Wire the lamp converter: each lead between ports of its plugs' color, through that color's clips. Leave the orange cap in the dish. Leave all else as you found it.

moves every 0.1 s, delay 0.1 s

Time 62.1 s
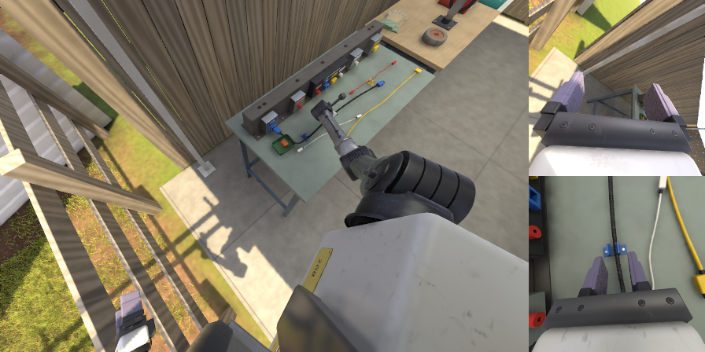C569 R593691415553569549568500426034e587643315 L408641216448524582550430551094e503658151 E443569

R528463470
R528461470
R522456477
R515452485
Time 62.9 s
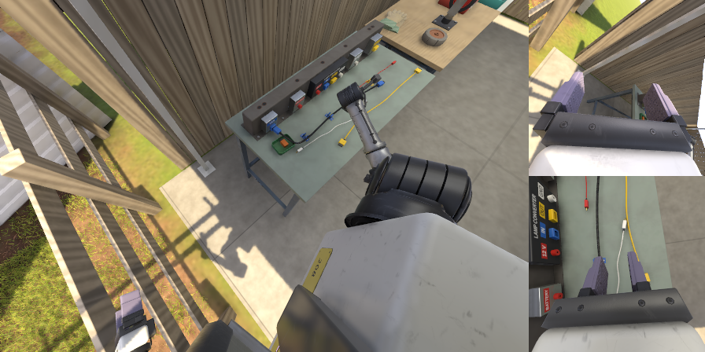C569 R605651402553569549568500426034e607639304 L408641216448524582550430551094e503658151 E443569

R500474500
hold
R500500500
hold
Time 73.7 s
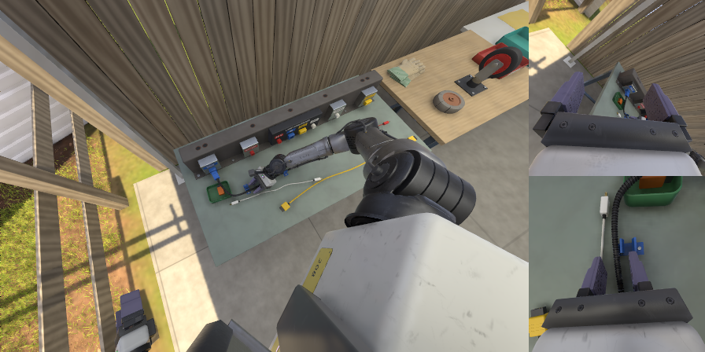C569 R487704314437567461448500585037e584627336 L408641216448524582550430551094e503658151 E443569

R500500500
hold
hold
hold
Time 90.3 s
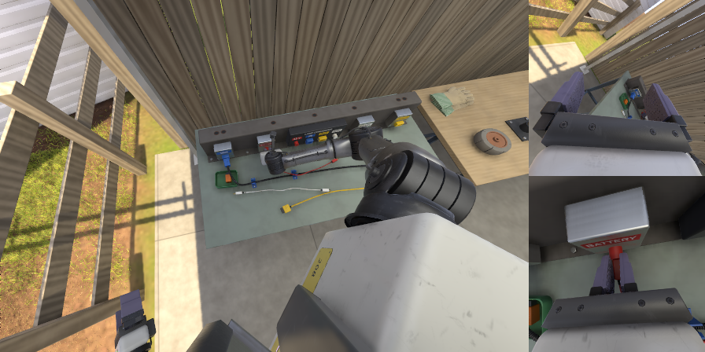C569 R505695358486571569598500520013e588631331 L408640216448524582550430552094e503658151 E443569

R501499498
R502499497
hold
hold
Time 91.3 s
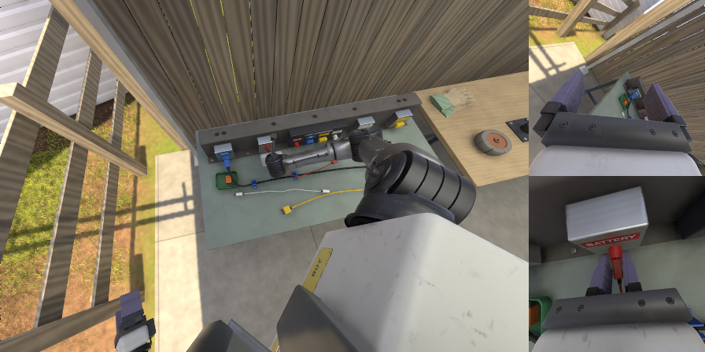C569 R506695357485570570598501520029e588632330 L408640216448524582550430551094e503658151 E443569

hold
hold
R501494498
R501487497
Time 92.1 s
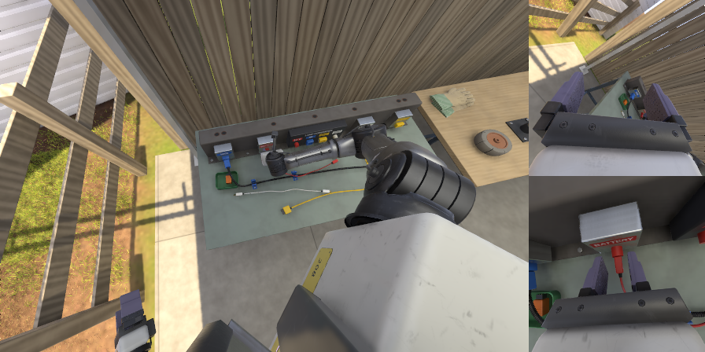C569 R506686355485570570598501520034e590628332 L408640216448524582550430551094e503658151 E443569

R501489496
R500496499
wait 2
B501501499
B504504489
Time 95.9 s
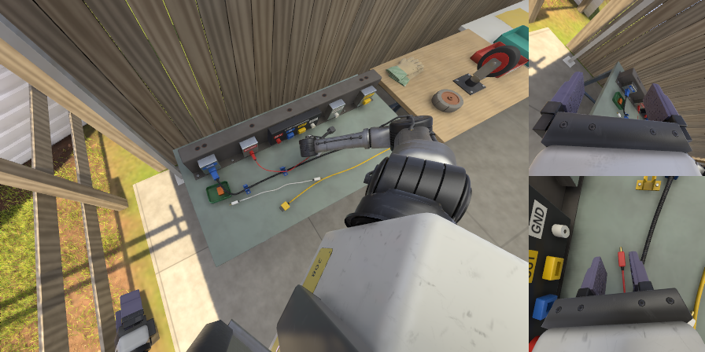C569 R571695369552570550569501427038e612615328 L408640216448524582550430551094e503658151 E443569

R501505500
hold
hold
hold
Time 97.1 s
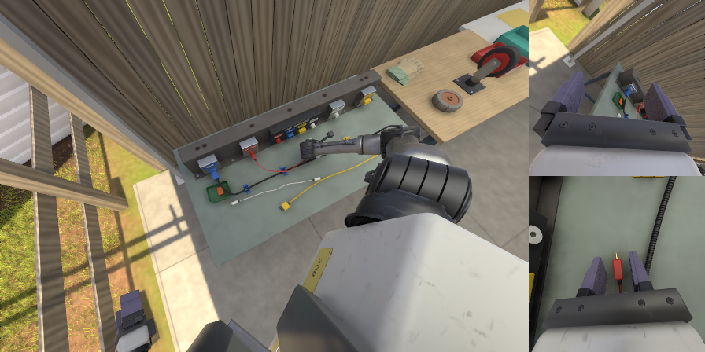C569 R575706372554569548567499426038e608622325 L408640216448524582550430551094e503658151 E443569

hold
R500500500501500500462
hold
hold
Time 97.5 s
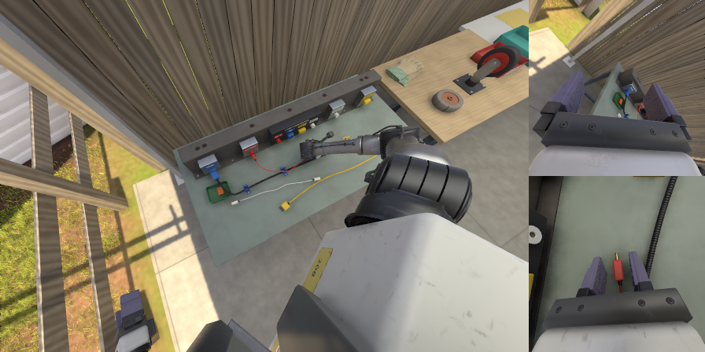C569 R575706372554569549567500426028e608623325 L408640216448524582550430551094e503658151 E443569

hold
hold
hold
hold
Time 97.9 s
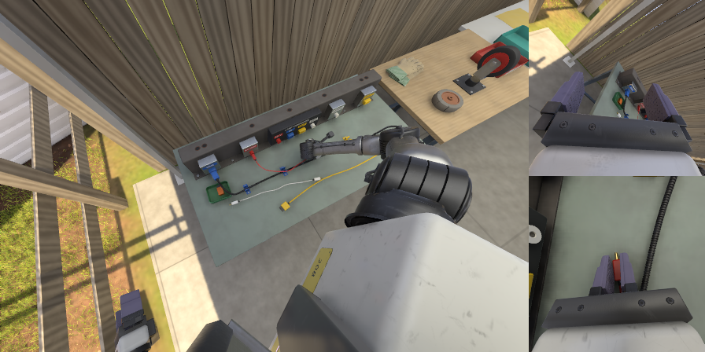C569 R575706372554569549567500426013e608623325 L408640216448524582550430551094e503658151 E443569

hold
R500491500
R500481500500499500500
R499473501500496500500
R497471501499492500500e512476510
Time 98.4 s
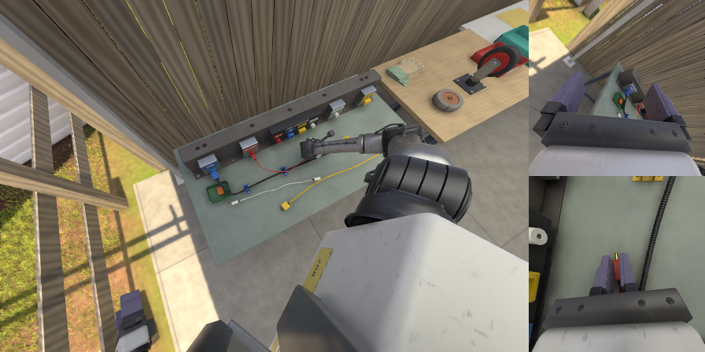C569 R575701372553569550568500427013e611617328 L408640216448524582550430551094e503658151 E443569

R493472500499488500500
R490477499500484500500
R487485498500482500500
R485493497500482500500
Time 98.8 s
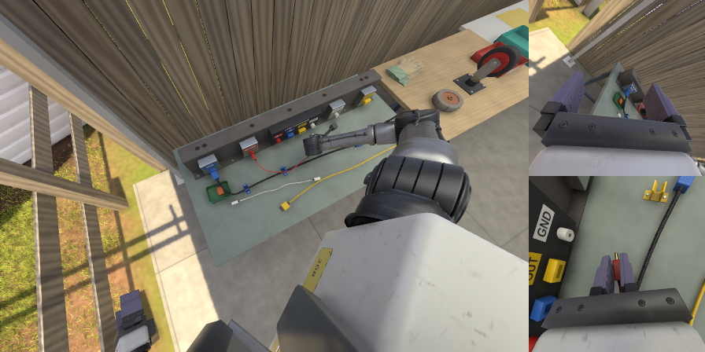C569 R571690372543569558581500441013e615607332 L408640216448524582550430551094e503658151 E443569

R482498496500482500500
R480500496500481500500
R478500495500481500500
R478500494500481500500
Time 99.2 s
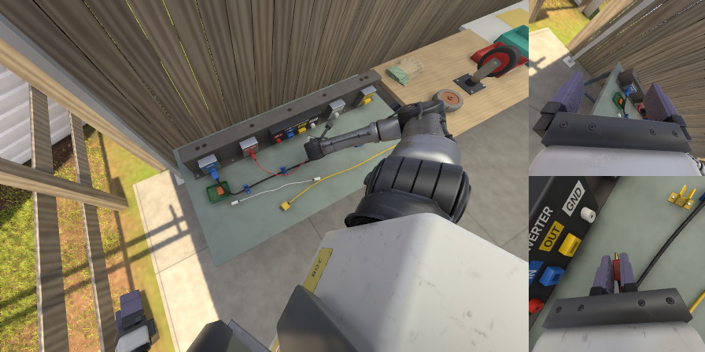C569 R563689370524569568595499468013e614605334 L408640216448524582550430551094e503658151 E443569

R476500493500481501500
R474500492499481501500
R473500492499481500500
R472500491500481500500
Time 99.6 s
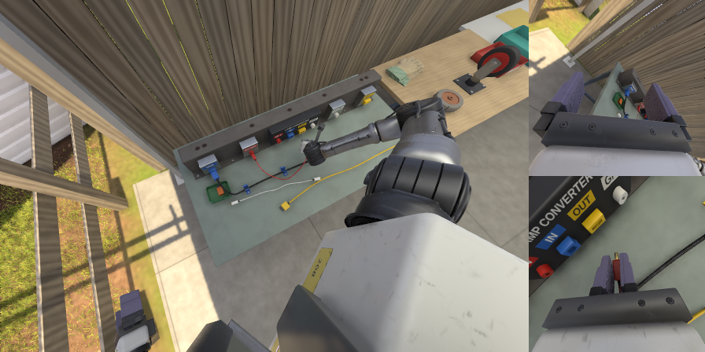C569 R552689367504570571600499495013e613605335 L408640216448524582550430551094e503658151 E443569

R471500491500481501500
R470501490500481501500
R469503491500481500500
R468506492500482500500
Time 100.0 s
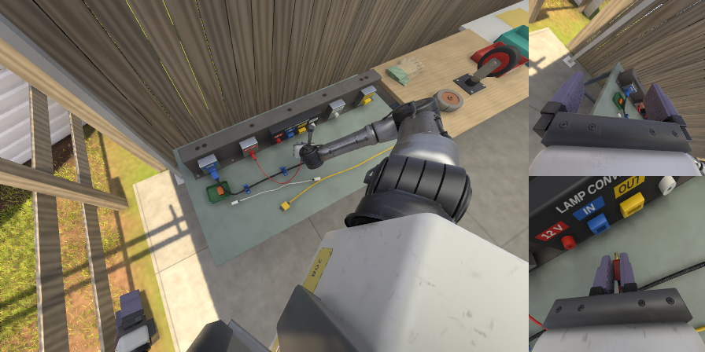C569 R540690363485570570598500522013e611607335 L408640216448524582550430551094e503658151 E443569

R468510496499483500500
R470511501499485500500
R476510507500488500500
R483507510500492501500
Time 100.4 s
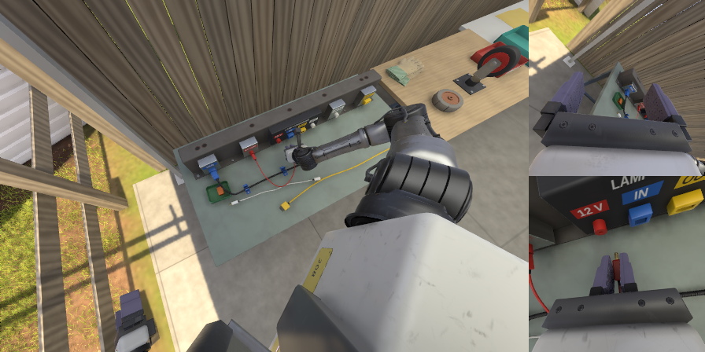C569 R527694363470570565591500542013e607613335 L408640216448524582550430551094e503658151 E443569

R490504511
R494501509
R497500505
R499500503
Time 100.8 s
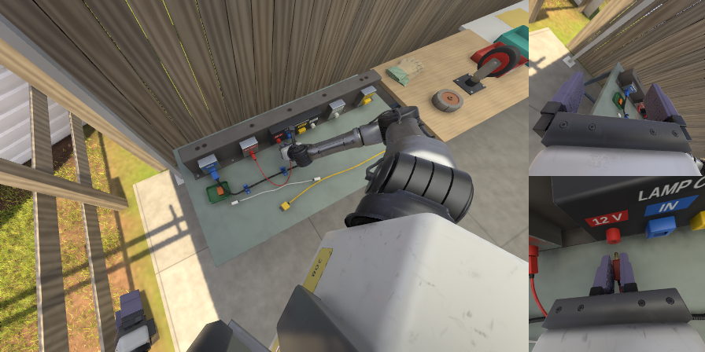C569 R524695367467570564589500545013e605614335 L408640216448524582550430551094e503658151 E443569

hold
hold
hold
R499499503500500499500
R497499507
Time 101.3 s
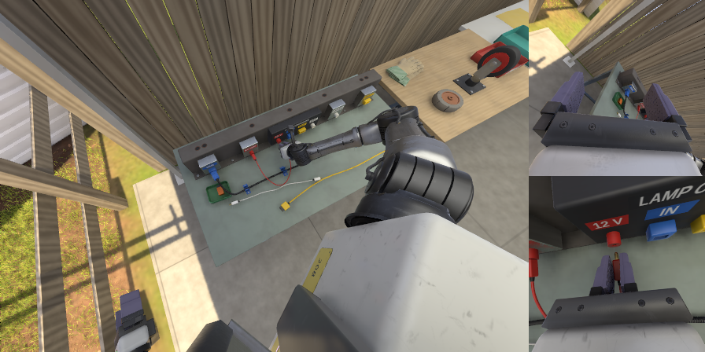C569 R524695368468570564589500545013e604614336 L408640216448524582550430551094e503658151 E443569

R495499510
R494500511
R493500512
R493500516
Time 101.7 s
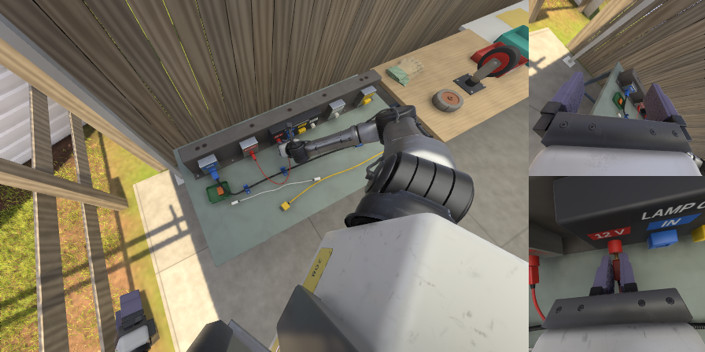C569 R522695371468570564589500545013e603614337 L408640216448524582550430551094e503658151 E443569

R492500518500500500500
R491500521
R492500519
R492500518
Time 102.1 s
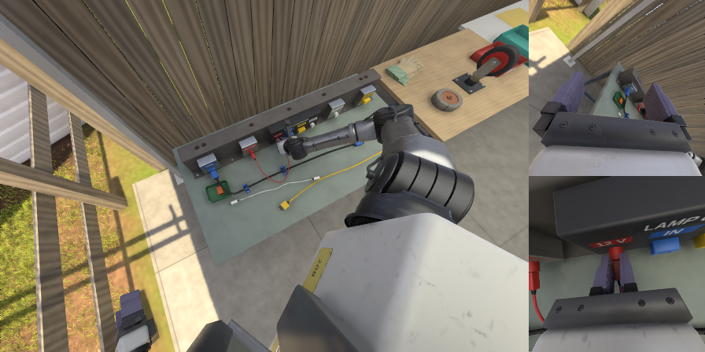C569 R521695373468572562589500545013e601614338 L408641216448524582550430552094e503657151 E443569

R495500513
R497499508
R500499503
R502499499
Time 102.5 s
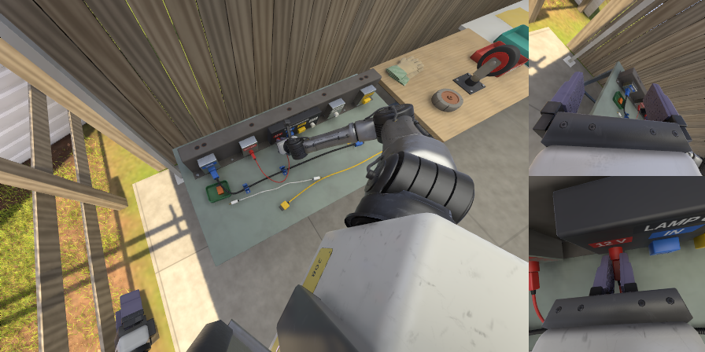C569 R522695373468571563589500545013e602614338 L408640216448524582550430551094e503658151 E443569

R502499498
hold
hold
R501499498500500500521
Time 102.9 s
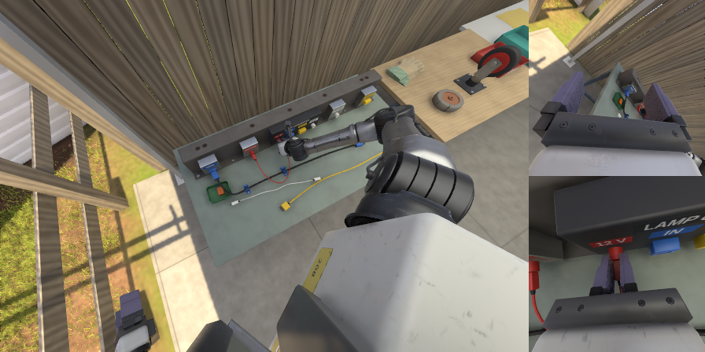C569 R522695372468570563589500545013e602614337 L408640216448524582550430551094e503658151 E443569

R501499499
hold
hold
hold
hold
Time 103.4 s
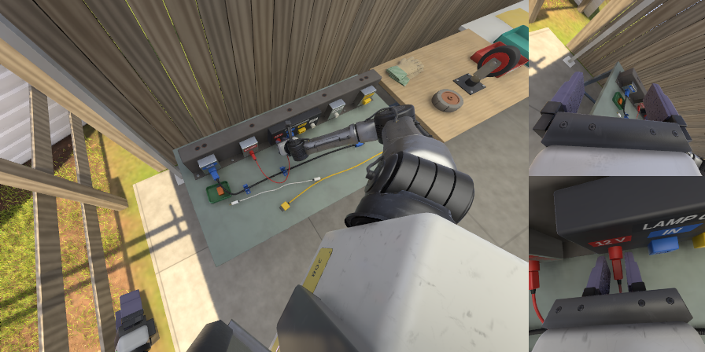C569 R522695372468570563589500545034e602614337 L408640216448524582550430551094e503658151 E443569

hold
hold
R501493499
R501485497
R502476496
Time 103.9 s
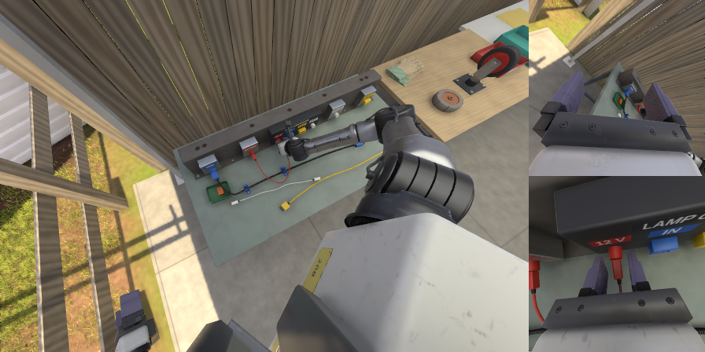C569 R522692372468570563589500545034e603612338 L408640216448524582550430551094e503658151 E443569

R503471495
R503464495
R503458496
R501456498
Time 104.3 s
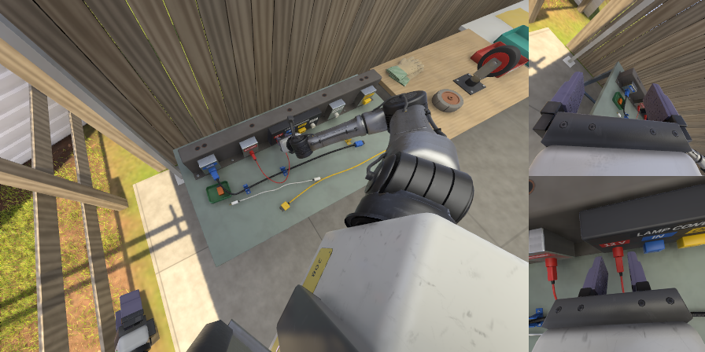C569 R523680370468570563589500545034e606599343 L408640216448524582550430551094e503658151 E443569

R500457499
R500462500
R500468500
R500481500
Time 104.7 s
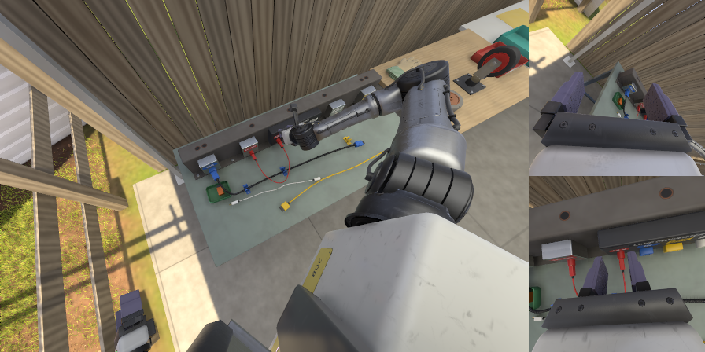C569 R523663369468570563589500545034e605583349 L408640216448524582550430551094e503658151 E443569

hold
hold
hold
B500499499
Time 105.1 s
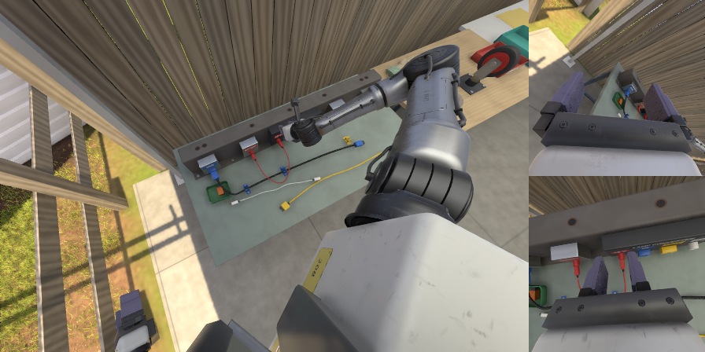C569 R523660369468570563589500545034e605581349 L408640216448524582550430551094e503658151 E443569

B498495490
B493488473
B488480455
B486474442
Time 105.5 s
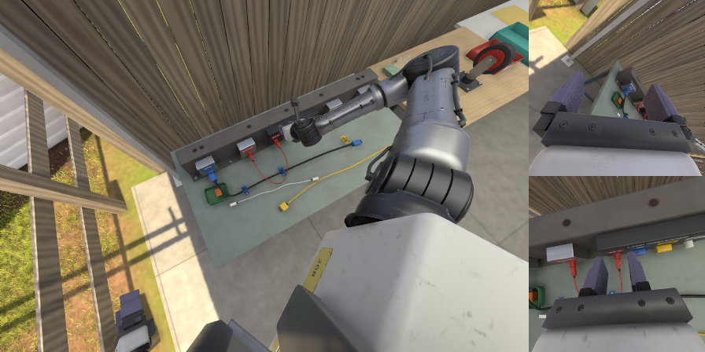C569 R523660369468570563589500545034e605581349 L408640216448524582550430551094e503658151 E443569

B486471437
B488472441
B491476451
B494484467
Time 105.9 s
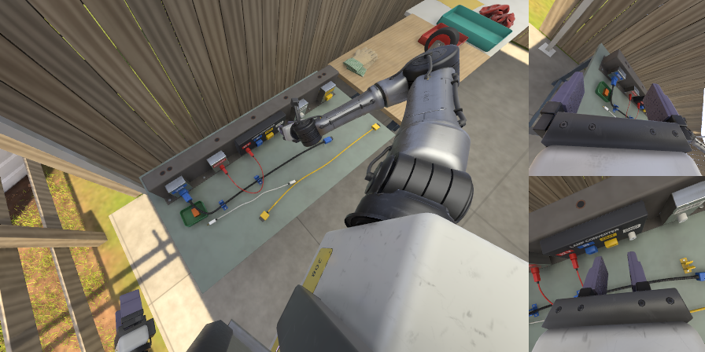C569 R524660369468570563589500545034e605581349 L408640217448524582550430551094e503658151 E443569

B498493486
hold
hold
hold
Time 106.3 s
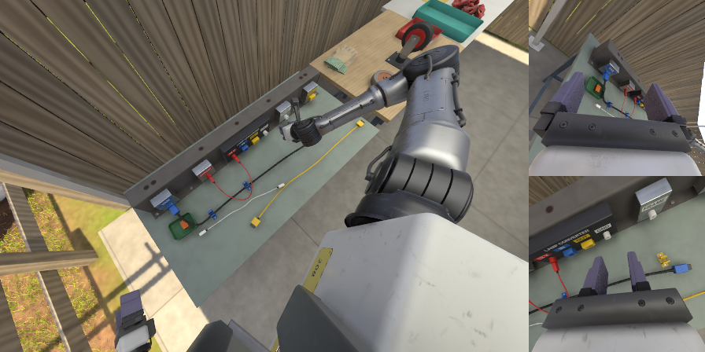C569 R523660369468570563589500545034e605581349 L408640216448524582550430551094e503658151 E443569

hold
hold
hold
hold
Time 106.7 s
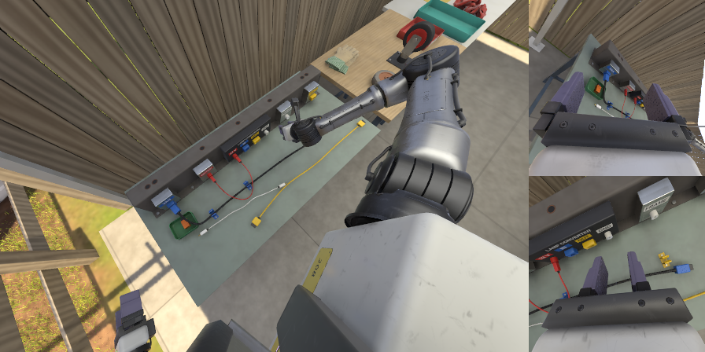C569 R523660369468570563589500545034e605581349 L408640216448524582550430551094e503658151 E443569

R500501500 L500501500
R500504500e500504500 L500504500e500504500
R500511500e500511500 L500511500e500511500
R500519500e500519500 L500519500e500518500
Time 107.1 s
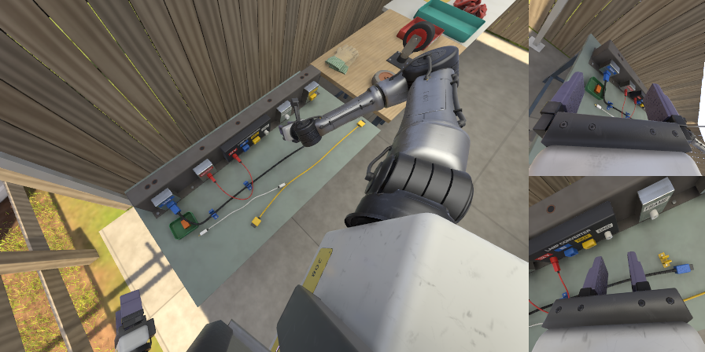C569 R523660369468570563589500545034e605581349 L408641216448524582550430551094e503658151 E443569

R500525500e500525499 L500525500e501521500
R500526500e501526499 L500526500e502521499
R500523500e501524499 L501523500e501521500
R500521500e500521500 L500521500e500522500
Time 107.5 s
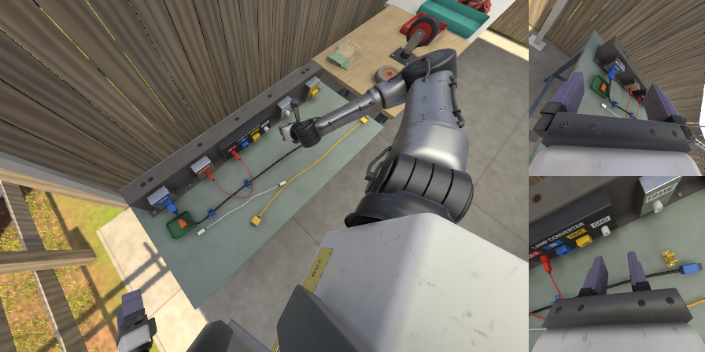C569 R523662369468570563589500545034e605584349 L408642216448524582550430551094e504659151 E443569

R500521500e500521500 L500522500e500522500
R500521500e500521500 L500521500e500522500
R500521500e500522500 L500521500e500522500
R500522500e500522500 L500522500e500522500
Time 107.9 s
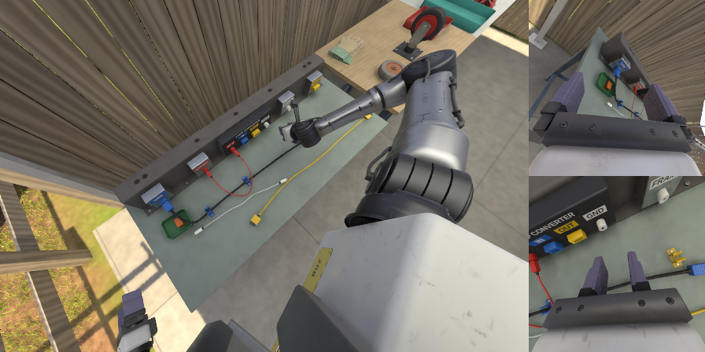C569 R523661369468570563589500545034e605584349 L408642216448524582550430551094e504659151 E443569

R500522500e500522500 L500522500e500522500
R500520499e499520501 L500520500e499522500
R500515500e499514502 L500515500e497522501
R500508500e499506502 Le498514501
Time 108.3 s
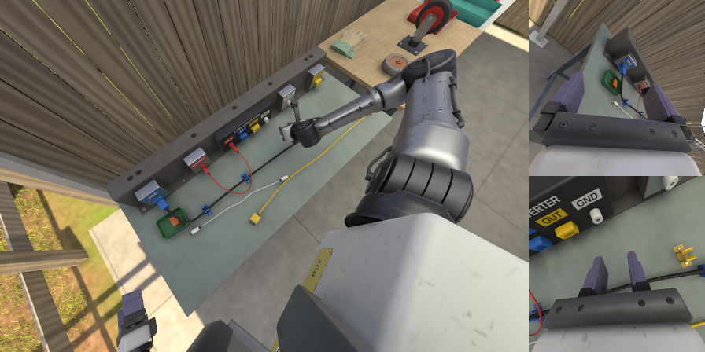C569 R523661369468570563589500545034e605583349 L408642216448524582550430551094e504659151 E443569

R500502501e500501501
hold
hold
hold
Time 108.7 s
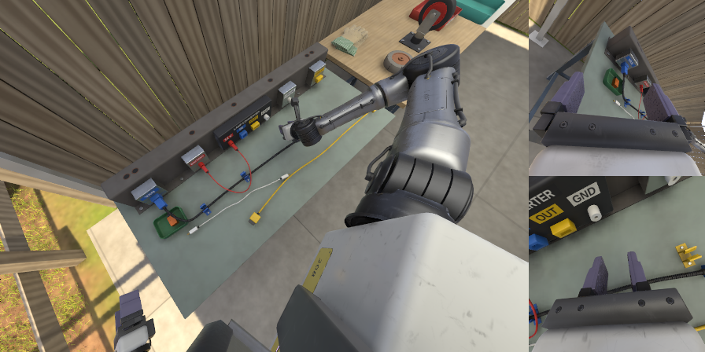C569 R523659369468570563589500545034e605581349 L408640216448524582550430551094e503658151 E443569

R506500502500506500500 L500501500
R512499504499512500500
R516498505499515500500
R518497506499517499511
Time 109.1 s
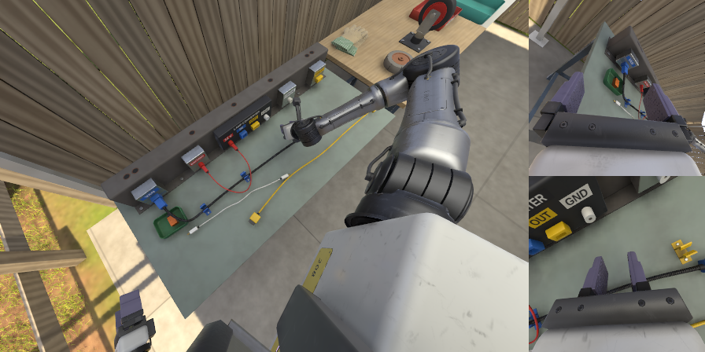C569 R527659371476571566594500533034e605580349 L408640216448524582550430551094e503658151 E443569

R520497507499519499500
R520498507499519499500
R519498507500519500500
R519499507500519500500
